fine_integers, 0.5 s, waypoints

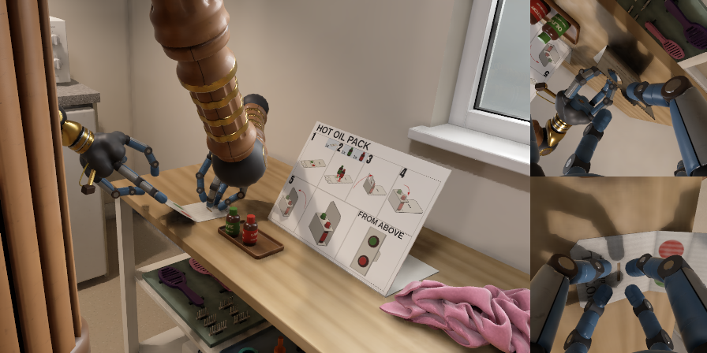R 643 -122 29, -31 29 -91, 2 95 30, 33, tips 0 -26 179, 26 0 179, 0 26 179, -26 0 179. L 502 11 123, 55 -53 -64, -47 44 -77, 35, tips 0 28 179, 146 0 157, 0 -27 179, -146 0 157. Base. Camera -530 -529 603, 91 20 -37, 24 -97 6
64291,-12217,2862,357,-27966,-4312,3275,0,-2647,17948,2586,2,17903,1,2587,17905,-2560,9,17885,50214,1129,12323,-10199,23706,-11082,3545,0,2782,17897,14620,1,15744,-1,-2723,17862,-14618,1,15734,0,0,0

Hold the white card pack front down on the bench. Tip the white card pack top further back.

60525,-8665,7759,316,-27378,-4951,3292,0,-2633,17911,2584,2,17938,1,2583,17939,-2582,2,17939,47816,3415,5750,-10214,23701,-11074,3529,0,2763,17921,14623,1,15762,-1,-2753,17876,-14654,1,15761,6,-1,4
